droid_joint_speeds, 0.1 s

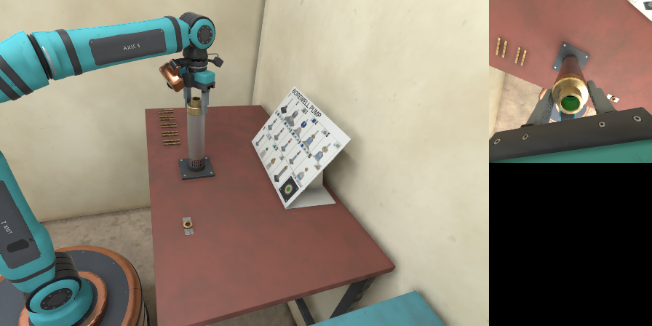R joints -39 -6 90 0 96 164, 472 333 252, 0 0 -100, 82 -57 0, 58. Camera 559 -475 624, 9 81 -58, 99 -4 11

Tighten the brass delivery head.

[-0.01, 0.00, 0.00, 0.00, 0.00, 0.01, 0.55]
